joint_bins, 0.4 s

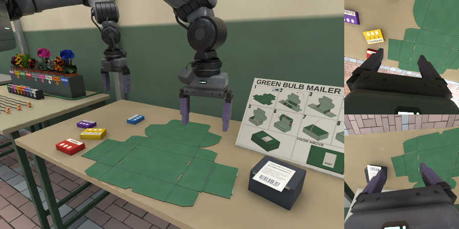R joints 108 33 -136 72 -59 25 82, 596 -357 244, 1 0 -100, -74 68 0, 94. L joints 103 23 -113 113 -69 4 45, 411 89 244, 0 0 -100, 74 -68 0, 94. Torso joints 529. Base. Camera 374 -795 458, 28 89 -37, 95 -31 -3

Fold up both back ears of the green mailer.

128 127 127 127 129 128 128 255 127 128 128 128 128 128 128 255 101 128 128 128
